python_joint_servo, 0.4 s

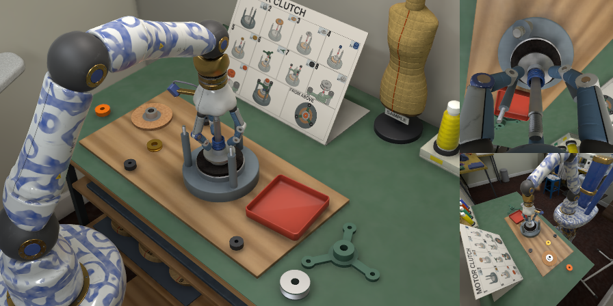R joints 21 22 25 97 -10 63 8, 517 -9 920, 0 1 -100, 100 -2 0, 42, tips 0 -29 146, 25 14 147, -25 14 147. Torso joints 426. Base. Camera -227 -881 1872, 50 56 -66, 71 -70 -5
arm.servo_j([0.372, 0.392, 0.444, 1.689, -0.177, 1.103, 0.147])
arm.gripper.move(0.042)
arm.move_thumb(0.000, -0.029, 0.146)
arm.move_index(0.025, 0.014, 0.147)
arm.move_middle(-0.025, 0.014, 0.147)
torso.move(0.426)
base.move(0.000, 0.000, 0.000)

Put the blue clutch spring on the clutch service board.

arm.servo_j([0.372, 0.393, 0.443, 1.693, -0.178, 1.095, 0.148])
arm.gripper.move(0.030)
arm.move_thumb(0.000, -0.021, 0.146)
arm.move_index(0.017, 0.010, 0.147)
arm.move_middle(-0.018, 0.010, 0.147)
